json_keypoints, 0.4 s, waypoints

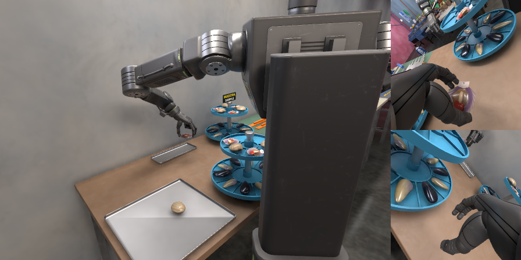R 352 -118 132, 0 0 -100, 43 90 0, 49, tips 13 9 104, 20 70 105, 5 70 105, -8 34 55, -18 33 50. L 427 358 164, 1 -2 -100, 3 100 -2, 54, tips 12 -6 105, 20 -73 105, 5 -73 105, -8 -35 52, -18 -33 47. Base. Camera -565 217 566, 93 9 -35, 8 -100 -5
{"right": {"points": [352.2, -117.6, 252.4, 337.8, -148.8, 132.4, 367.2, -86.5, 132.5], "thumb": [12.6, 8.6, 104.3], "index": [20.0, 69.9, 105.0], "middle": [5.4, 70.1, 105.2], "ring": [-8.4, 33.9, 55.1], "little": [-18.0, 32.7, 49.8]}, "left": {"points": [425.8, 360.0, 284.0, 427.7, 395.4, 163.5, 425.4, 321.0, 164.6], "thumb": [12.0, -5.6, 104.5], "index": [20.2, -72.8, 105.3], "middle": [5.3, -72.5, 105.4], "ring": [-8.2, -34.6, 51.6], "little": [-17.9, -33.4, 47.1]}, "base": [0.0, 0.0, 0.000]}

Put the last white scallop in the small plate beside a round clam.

{"right": {"points": [351.8, -117.8, 252.5, 337.4, -148.9, 132.4, 366.9, -86.4, 132.6], "thumb": [12.8, 8.7, 104.2], "index": [20.0, 70.1, 105.0], "middle": [5.4, 70.3, 105.2], "ring": [-8.4, 33.8, 55.2], "little": [-17.8, 32.7, 49.9]}, "left": {"points": [397.5, 283.7, 315.3, 416.9, 303.9, 194.8, 375.7, 260.2, 195.8], "thumb": [12.2, -8.6, 104.6], "index": [19.7, -70.6, 105.4], "middle": [5.3, -71.9, 104.6], "ring": [-8.2, -34.2, 51.9], "little": [-17.6, -33.3, 47.6]}}
